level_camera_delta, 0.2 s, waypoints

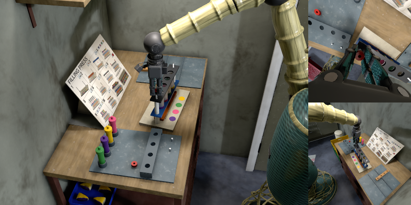R -21 916 1128, 0 100 0, 8 0 100, 22. Camera 1140, -2 66 75, 100 3 0

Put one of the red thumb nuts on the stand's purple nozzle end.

R501506501500501500496
